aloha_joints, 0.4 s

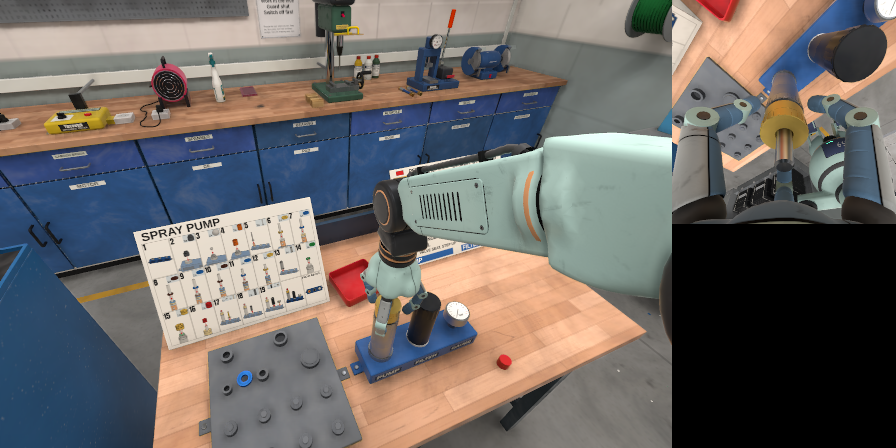R joints -17 9 106 -4 56 159, 410 125 181, 1 0 -100, -76 -65 0, 62, tips 0 -39 146, 34 19 146, -34 20 147. Torso joints 200. Base. Camera 63 213 669, 78 2 -62, 3 -100 0
[-0.299, 0.153, 1.841, -0.070, 0.969, 2.773, 0.43, 0.000, -0.039, 0.146, 0.034, 0.019, 0.146, -0.034, 0.020, 0.147, 0.200, 0.000, 0.000, 0.000]

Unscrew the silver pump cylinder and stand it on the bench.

[-0.296, 0.165, 1.855, -0.071, 0.942, 2.788, 0.42, 0.000, -0.037, 0.146, 0.032, 0.018, 0.146, -0.032, 0.018, 0.147, 0.200, 0.000, 0.000, 0.000]
